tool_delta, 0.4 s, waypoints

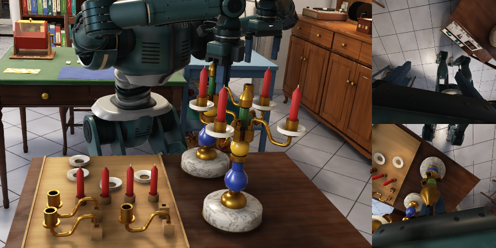R 111 304 1049, 0 100 0, 57 0 82, 7. L 268 291 1399, 0 100 0, -82 0 -57, 110. Base. Camera 543, 2 36 93, 100 -7 0

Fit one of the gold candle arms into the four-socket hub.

R500500502500500500513 L500500500 B500500500
